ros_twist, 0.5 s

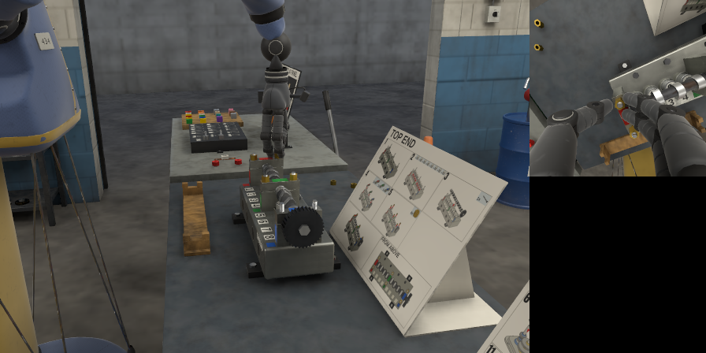R 731 -110 181, 1 1 -100, -42 -91 -1, 15, tips 0 -20 176, 15 18 178, -15 18 178. Base. Camera 561 -1335 513, 10 94 -31, 99 -11 -2

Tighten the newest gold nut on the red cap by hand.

twist: {linear: {x: 0.003, y: -0.001, z: -0.003}, angular: {x: 0.00, y: 0.00, z: -0.54}}
gripper: {position: 0.004}
thumb: {thumb_x: 0.000, thumb_y: 0.007, thumb_z: -0.002}
index: {index_x: 0.000, index_y: -0.005, index_z: -0.002}
middle: {middle_x: 0.000, middle_y: -0.003, middle_z: -0.002}
cmd_vel: {linear: {x: 0.000, y: 0.000}, angular: {z: 0.000}}
